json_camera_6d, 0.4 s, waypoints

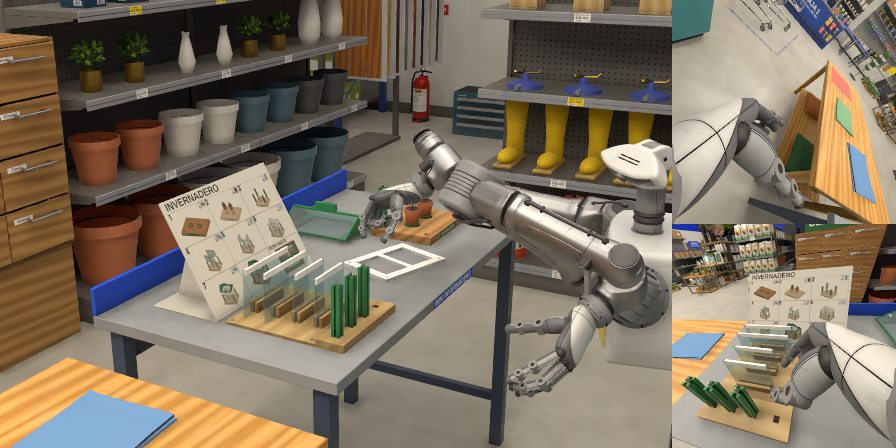R 89 25 2042, -34 90 -26, -84 -16 52, 21, tips 14 25 134, 17 77 136, 7 47 80, -11 43 71. L 308 225 1536, -90 27 35, 7 -70 71, 104, tips 9 10 133, 25 -112 135, 6 -113 135, -11 -113 131. Base. Camera 865, -1 -95 -32
{"right": {"position": [0.089, 0.025, 2.042], "rotation": [-0.427, -0.398, -0.812, -0.837, -0.165, 0.522], "gripper": 0.021, "thumb": [0.014, 0.025, 0.134], "index": [0.017, 0.077, 0.136], "middle": [0.007, 0.047, 0.080], "ring": [-0.011, 0.043, 0.071]}, "left": {"position": [0.308, 0.225, 1.536], "rotation": [-0.433, -0.668, -0.605, 0.073, -0.695, 0.715], "gripper": 0.104, "thumb": [0.009, 0.010, 0.133], "index": [0.025, -0.112, 0.135], "middle": [0.006, -0.113, 0.135], "ring": [-0.011, -0.113, 0.131]}, "base": [0.000, 0.000, 0.000]}

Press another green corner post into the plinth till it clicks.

{"right": {"position": [0.080, 0.064, 1.994], "rotation": [-0.430, -0.397, -0.811, -0.838, -0.159, 0.522], "gripper": 0.021, "thumb": [0.014, 0.025, 0.134], "index": [0.016, 0.077, 0.136], "middle": [0.007, 0.047, 0.080], "ring": [-0.011, 0.043, 0.071]}, "left": {"position": [0.308, 0.225, 1.536], "rotation": [-0.433, -0.669, -0.604, 0.075, -0.695, 0.715], "gripper": 0.104, "thumb": [0.009, 0.010, 0.133], "index": [0.025, -0.112, 0.135], "middle": [0.006, -0.113, 0.135], "ring": [-0.011, -0.113, 0.131]}, "base": [0.000, 0.000, 0.000]}
